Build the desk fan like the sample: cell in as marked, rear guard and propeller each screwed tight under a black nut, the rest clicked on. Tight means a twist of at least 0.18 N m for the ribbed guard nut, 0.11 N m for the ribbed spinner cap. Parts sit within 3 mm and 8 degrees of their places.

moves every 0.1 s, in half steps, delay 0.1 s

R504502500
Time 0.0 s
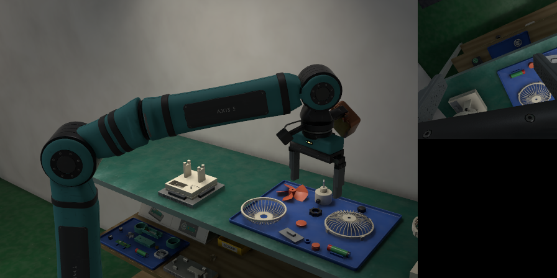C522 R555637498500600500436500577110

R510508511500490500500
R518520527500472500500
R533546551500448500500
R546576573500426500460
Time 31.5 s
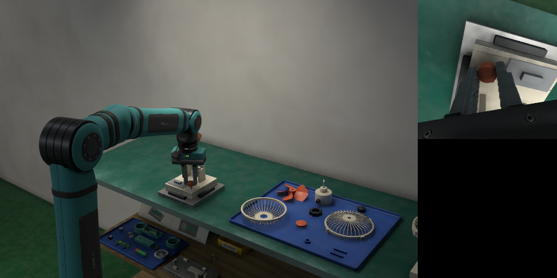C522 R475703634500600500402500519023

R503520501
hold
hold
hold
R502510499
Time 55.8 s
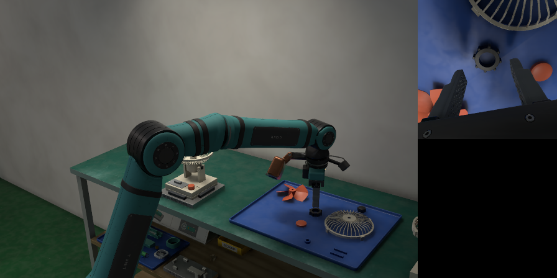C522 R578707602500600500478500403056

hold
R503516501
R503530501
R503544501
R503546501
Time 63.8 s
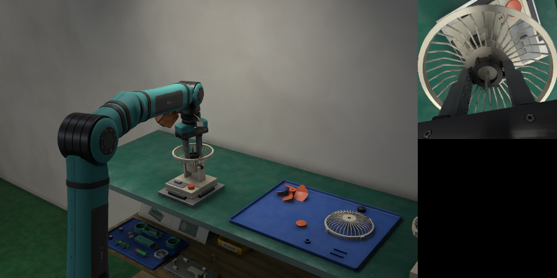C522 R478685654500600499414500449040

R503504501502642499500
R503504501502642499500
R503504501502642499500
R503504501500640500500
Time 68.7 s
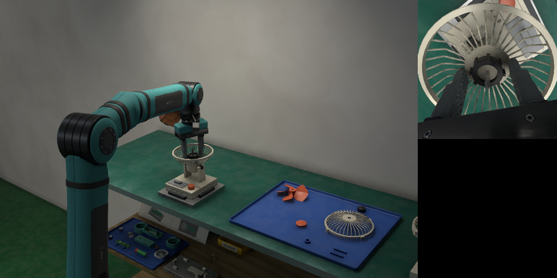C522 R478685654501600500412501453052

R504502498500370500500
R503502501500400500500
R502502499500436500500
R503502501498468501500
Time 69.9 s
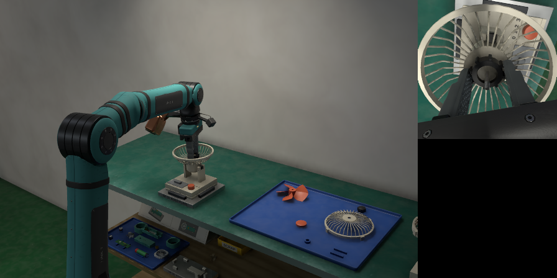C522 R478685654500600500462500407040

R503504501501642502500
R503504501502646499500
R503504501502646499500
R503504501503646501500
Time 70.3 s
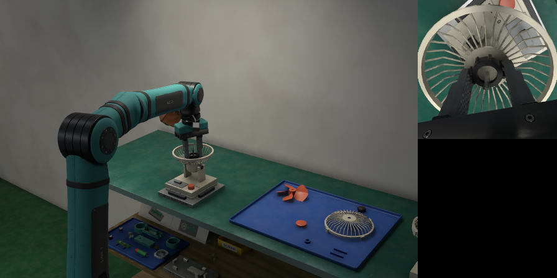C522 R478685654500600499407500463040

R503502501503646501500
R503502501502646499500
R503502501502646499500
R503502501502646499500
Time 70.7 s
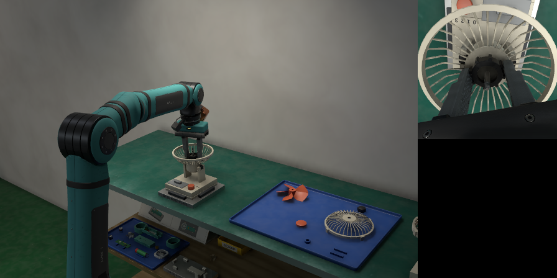C522 R478685654500600499410500544040

R503502501502646499500
R503502501502646499500
R503502501502646499500
R503502501502646499500
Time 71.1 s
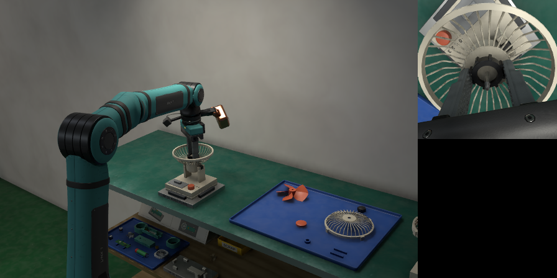C522 R478685654500600500473500596040

R503502501502646499500
R503502501501646497500
R503502501499646498500
R503502501499644498500
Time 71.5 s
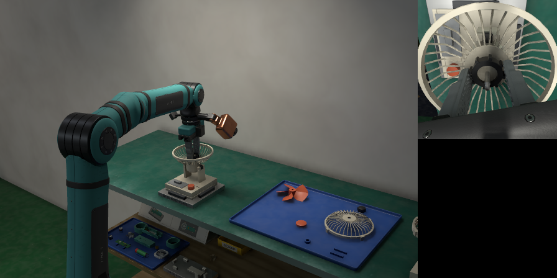C522 R478686654500600500553500585040

R504502500499644498500
R504502500500646500500
R504502500500632500500
R504502500500600500500
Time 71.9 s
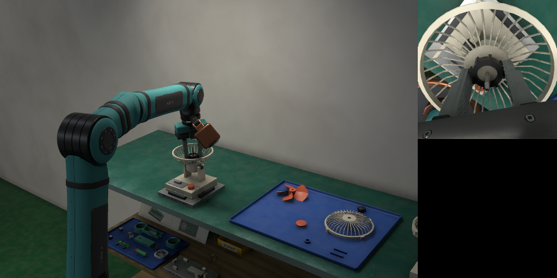C522 R478686654500600500598500518040

R503502501499564498500
hold
hold
hold
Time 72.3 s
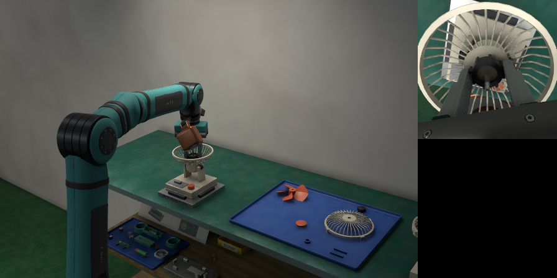C522 R478686654500600500598500482040

hold
R504502500500500500500
hold
hold
R504502500500500500512
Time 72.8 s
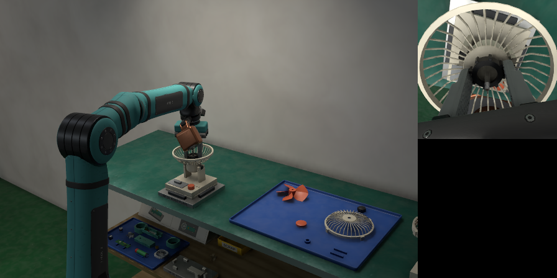C522 R478686654500600500598500480040

hold
hold
hold
R503500501500494500500
R503500501500456500500
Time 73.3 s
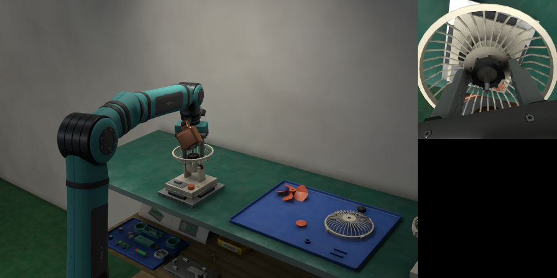C522 R478686654500600500598500480052

R503500501500412500500
R502500499500376500500
R502500499500360500500
R502502499500356500500
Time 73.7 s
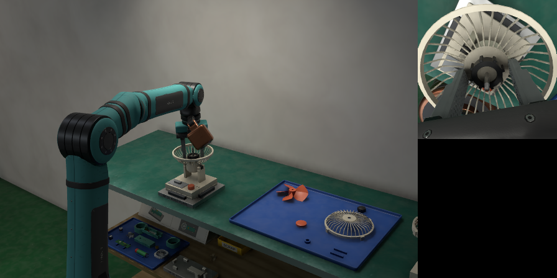C522 R478685654500600500598500519052

R503502501500354500500
R504502500500354500500
R504502500502354499500
R504502498502354499500
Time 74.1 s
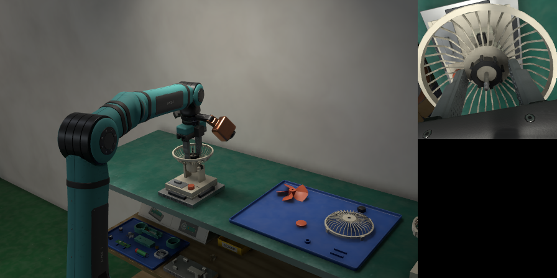C522 R478685654500600500553500585052

R502502499502354499500
R502502499500356500500
R503502501500356500500
R503502501500354500500
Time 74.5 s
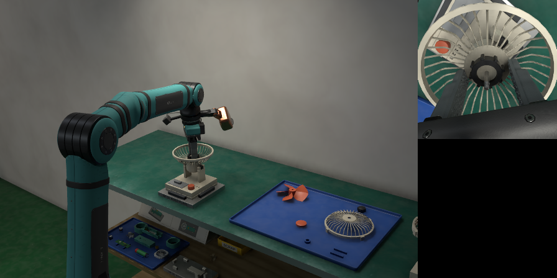C522 R478685654500600500472500596052

R502502499501354502500
R502502499501354502500
R504502498501354502500
R504502500501354502500
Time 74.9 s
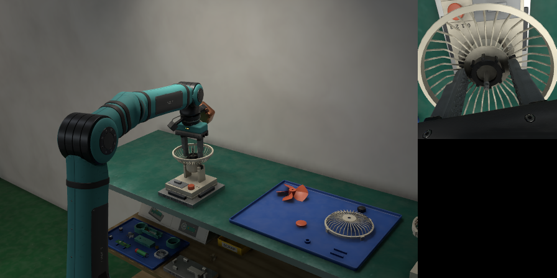C522 R478685654500600500410500544052

R504502500500354500500
R503502501500356500500
R502500499500356500500
R502500499499354503500
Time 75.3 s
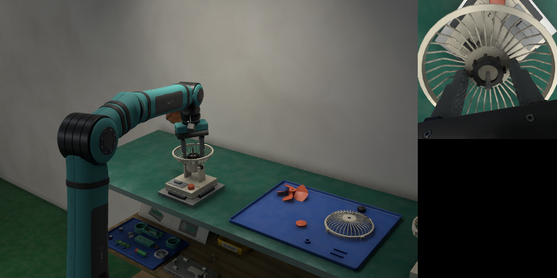C522 R478685654500600500404500473052

R504500498498358501500
R504502500498384501500
R503502501500418500500
R503502501500454500500
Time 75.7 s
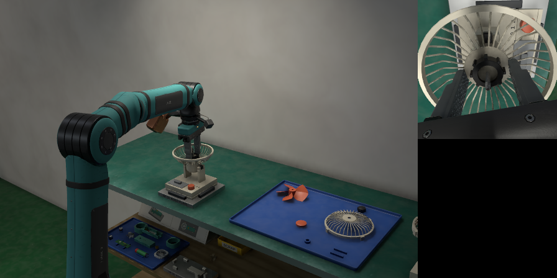C522 R478685654500600500454500411052

R503502501498480501476
R502502499498494501500
hold
hold
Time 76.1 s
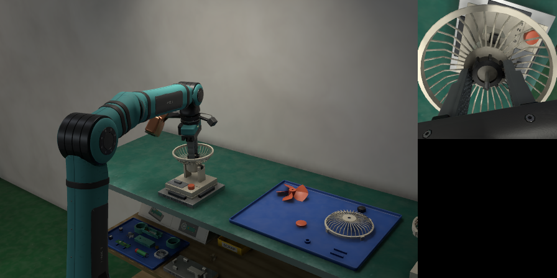C522 R478685654500600500481500402040

R503502501500504500500
R503504501501542502500
R503504501501586502500
R503504501501624502500
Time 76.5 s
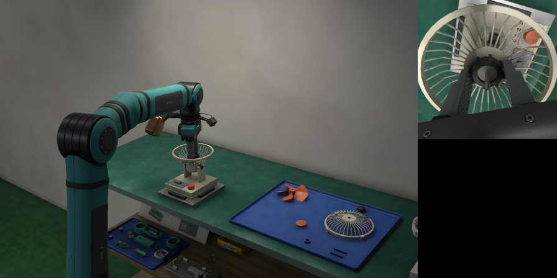C522 R478685654501600500476500403040

R503504501501640502500
R503504501501644502500
R503504501501646502500
R503504501501646502500
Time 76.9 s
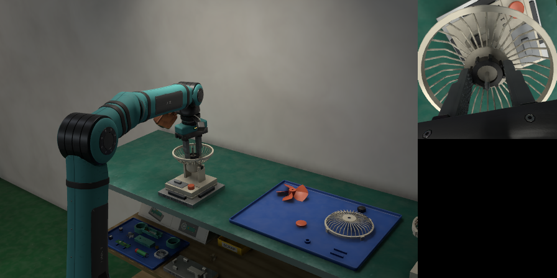C522 R478685654500600500417500445040

R503504501503646501500
R503504501502646499500
R503504501502646499500
R503504501502646499500
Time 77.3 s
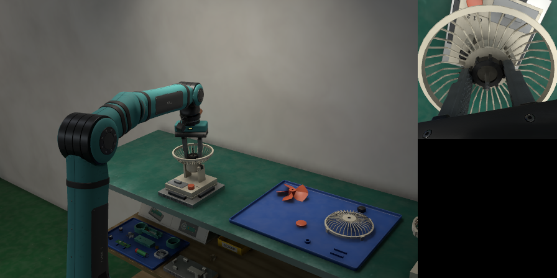C522 R478685654500600499403500525040

R504504503502646499500
R504504503502646499500
R504504503502646499500
R504504500502646499500
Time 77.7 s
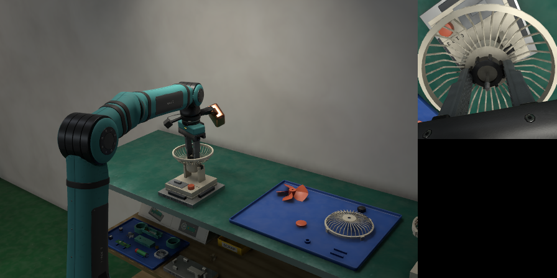C522 R478686654500600499444500583040

R504504500502644499500
R504504500501644497500
R504504500499646498500
R504504500499646498500
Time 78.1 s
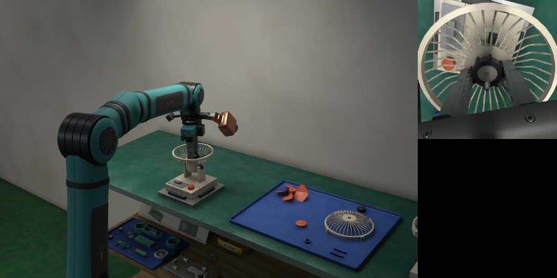C522 R478686654499600500534500594040

R504504500499646498500
R504504500499646498500
R504504500499642498500
R504504500499616498500
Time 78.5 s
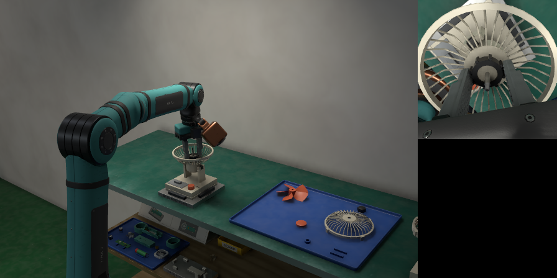C522 R478686654500600500593500538040

R504504500500582500500
R504504500500546500500
hold
hold
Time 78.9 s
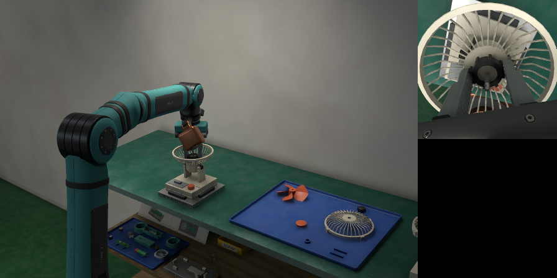C522 R478686654500600501599500484040

hold
hold
R503504501499500498512
hold
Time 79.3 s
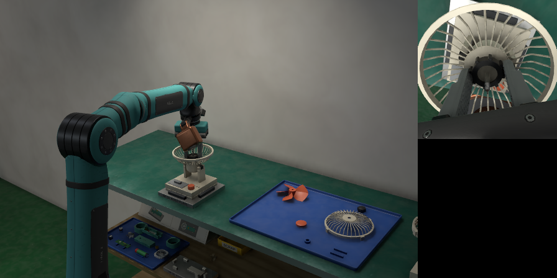C522 R478686654500600501598500481040

hold
R504500498
R504500498501494502500
R504500498499458503500
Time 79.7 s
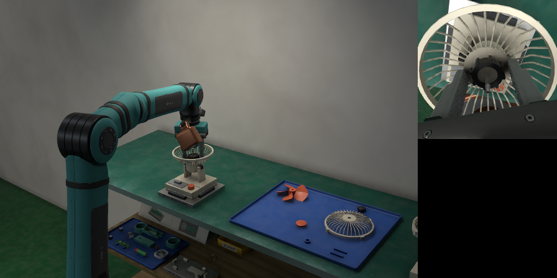C522 R478686654501600500598499480052

R503500501498412501500
R503500501500376500500
R503500501500360500500
R502500499500356500500
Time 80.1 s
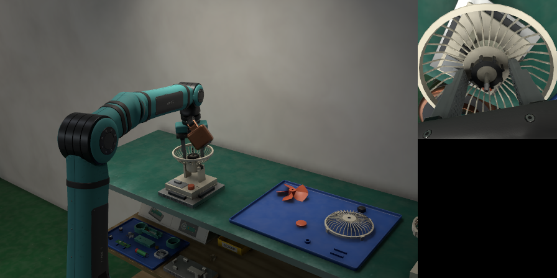C522 R478686654500600500600500509052

R502502499500354500500
R502502499500354500500
R504502500500354500500
R504502500500354500500
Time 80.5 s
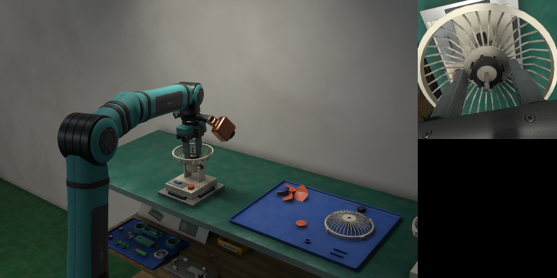C522 R478686654500600500553500585052

R503502501501354502500
R502502499501354502500
R502502499501356502500
R504502498503356501500
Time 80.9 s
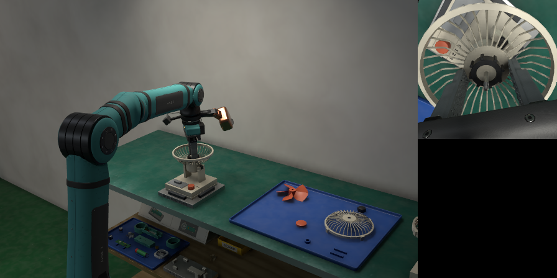C522 R478686654500600499472501596052

R504502498503354501500
R504502500501354502500
R503502501500354500500
R503502501500354500500
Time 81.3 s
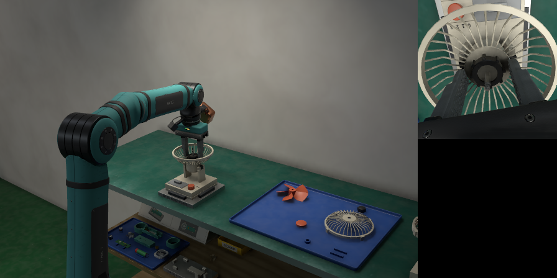C522 R478686654500600500415500553052

R502502499501354502500
R502500499501354502500
R504500500499356503500
R503502501500354500500
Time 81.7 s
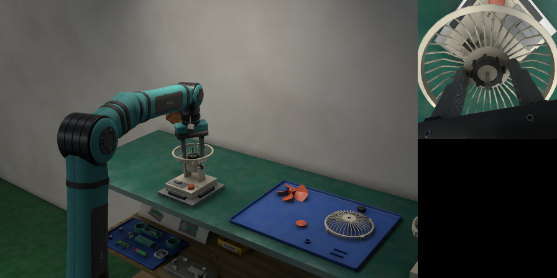C522 R478686654500600500407500463052

R504502500500358500500
R502502499500384500500
R502500499498418501500
R503502501498454501500
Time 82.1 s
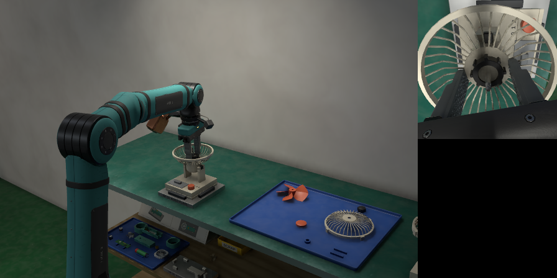C522 R478686654500600501462501408052

R503502501498480501476
hold
hold
hold
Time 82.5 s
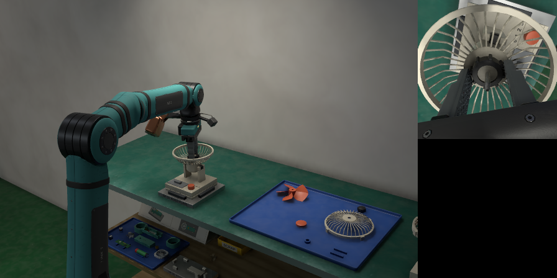C522 R478686654500600500481500402040

R503502501500506500500
R503502501500542500500
R503504501500586500500
R503504501500622500500
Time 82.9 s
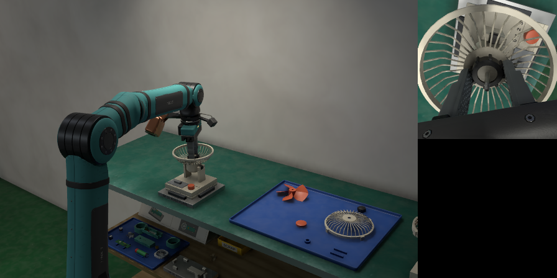C522 R478686654500600500475500403040

R503504501500636500500
R503504501500642500500
R503504501500642500500
R503504501502644499500
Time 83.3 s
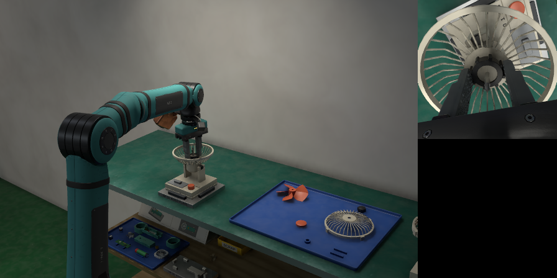C522 R478686654500600499417500444040

R503504501502644499500
R503504501502644499500
R503504501502644499500
R503504501502644499500
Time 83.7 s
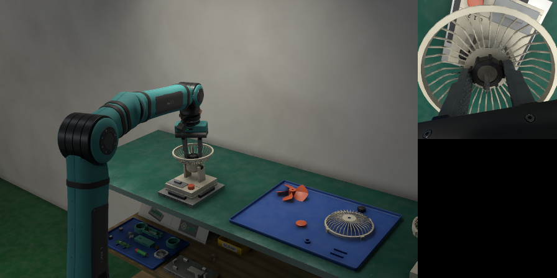C522 R478686654500600499403500523040

R503504501502644499500
R503504501502644499500
R503504501502644499500
R503504501502644499500
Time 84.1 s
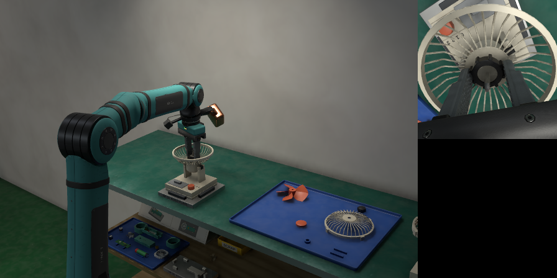C522 R478686654500600500450500587040

R504504500502642499500
R504504500500632500500
R504504500500618500500
R504504500500596500500
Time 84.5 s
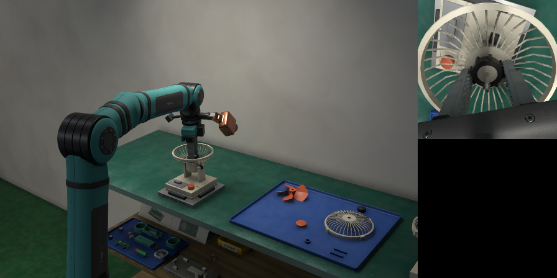C522 R478686654500600500520500598040

R503502501500574500500
R503502501499554498500
R503502501500540500500
R504502503500526500500
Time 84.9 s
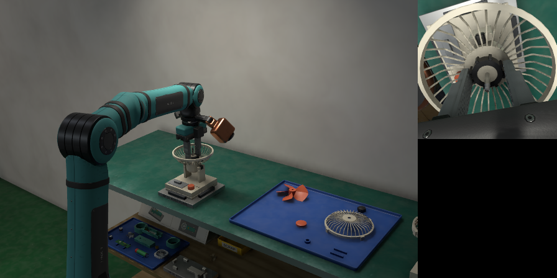C522 R478686654500600500568500573040

hold
hold
hold
R504502500502508499512
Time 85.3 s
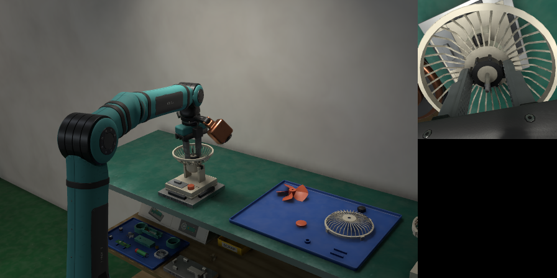C522 R478686654500600500574500567040

hold
hold
R503502501500504500500
hold
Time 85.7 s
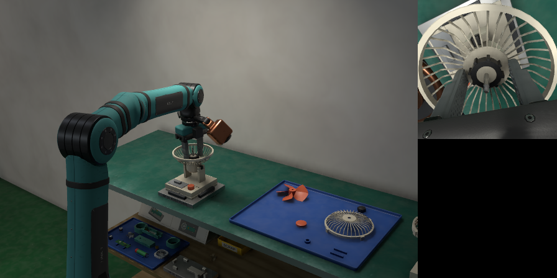C522 R478686654500600500576500565052

hold
hold
R504472498
R504442498
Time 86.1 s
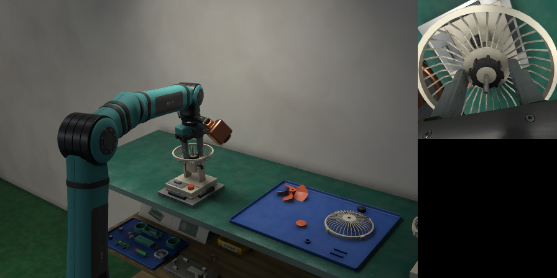C522 R478686654500600500576500565052

R508402498
R518386495
R559420488
R604472479500498500500
